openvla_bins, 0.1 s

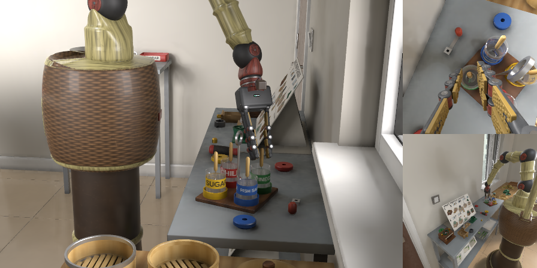R 163 47 1516, 12 97 -19, -97 7 -25, 28. Camera 603, 1 -96 -29

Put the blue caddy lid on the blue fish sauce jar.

129 124 125 128 129 128 55
